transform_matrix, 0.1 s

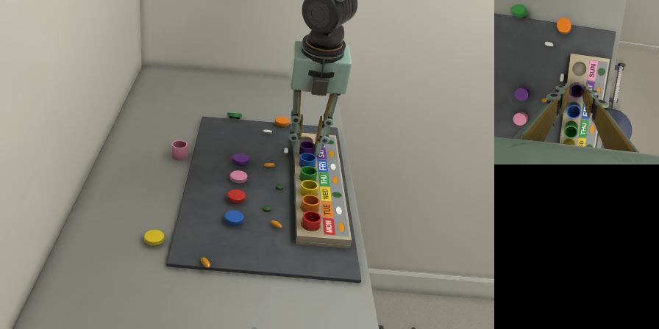R 673 -188 61, 7 -10 -99, -84 -55 -1, 35. Base. Camera 103 904 766, 47 -70 -54, -80 -59 7
matrix: 0.545 -0.836 0.071 0.673 -0.830 -0.549 -0.098 -0.188 0.121 -0.005 -0.993 0.061; gripper: 0.035
base: 0.000 0.000 0.000

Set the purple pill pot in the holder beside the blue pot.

matrix: 0.545 -0.836 0.064 0.674 -0.831 -0.549 -0.090 -0.184 0.110 -0.004 -0.994 0.058; gripper: 0.029
